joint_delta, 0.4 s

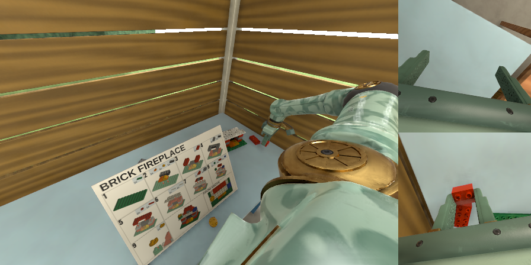R joints 74 104 -101 78 124 -64 -9, 234 -706 796, 1 -1 -100, 10 99 -1, 31. L joints 106 73 -78 137 147 -125 109, 350 290 1009, 0 0 -100, 0 100 0, 110. Torso joints 263. Base. Head -48 40. Camera 154 -63 1309, 51 -57 -64, -74 -67 0

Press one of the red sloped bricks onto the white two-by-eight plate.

R499507620483519355826469 L500499500499500500500500 B500500500
